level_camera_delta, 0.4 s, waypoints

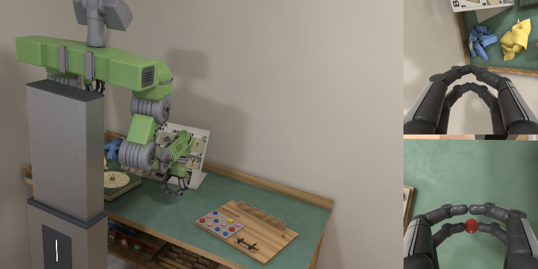R -47 949 1593, -14 94 -31, -91 0 42, 0, tips 18 -11 126, 18 5 124, -18 18 129, -18 -18 129. L -472 627 2008, 24 85 46, -54 51 -67, 0, tips 19 4 146, 18 -5 145, -18 -5 146, -18 4 146. Base. Camera 1816, 4 37 93, 100 -9 0

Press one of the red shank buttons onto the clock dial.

R407497536500517501502t500499501i500501501m500487493r500513493 L500500500t500470480i500539471m500539470r500461470 B500500500
